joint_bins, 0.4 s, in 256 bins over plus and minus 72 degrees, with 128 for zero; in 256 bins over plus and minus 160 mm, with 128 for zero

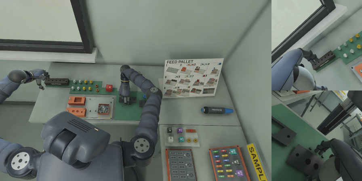R joints 79 24 -96 55 113 -108 -140, 518 -204 23, -7 0 -100, -99 13 7, 66, tips 15 6 125, 24 87 125, 6 87 125, -10 40 66, -21 39 60. L joints 89 66 -77 109 71 -72 38, 560 300 227, 1 1 -100, -99 12 -1, 69, tips 15 -5 124, 23 -88 126, 6 -89 126, -10 -40 66, -21 -39 60. Torso joints 679. Camera -82 -153 1062, 54 -10 -84, -11 -99 5

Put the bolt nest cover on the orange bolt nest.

127 129 128 131 128 129 129 175 128 128 128 128 128 128 128 128 128 128 128 128 128 128 128 128 128 128 128 128 128 128 183 128 128 128 128 128 128 128 128 128 128 128 128 128 128 128 128
